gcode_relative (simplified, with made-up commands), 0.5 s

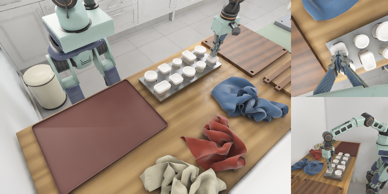R 497 468 87, -1 -1 -100, -18 -98 1, 0. Base. Camera 868 -256 669, -48 40 -78, 62 79 2

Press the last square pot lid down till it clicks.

G91 G1 X2.4 Y0.2 Z-21.9
